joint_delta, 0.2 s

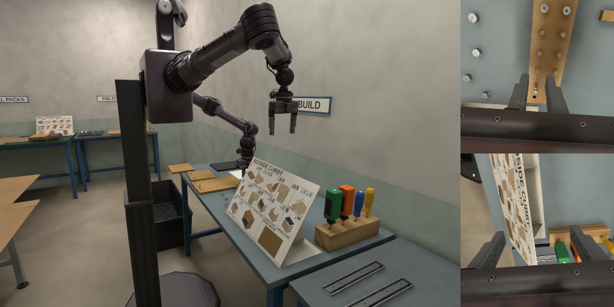R joints 131 57 -127 112 -81 18 50, 445 -293 412, 0 0 -100, 100 0 0, 90. L joints 63 9 -97 68 -69 -20 56, 450 8 101, -1 0 -100, 100 0 -1, 22. Torso joints 925. Base. Camera -139 -1062 556, 40 88 -24, 91 -42 0

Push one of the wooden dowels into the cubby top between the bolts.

R500500500499500500499500 L500501499502503498498500 B500500500
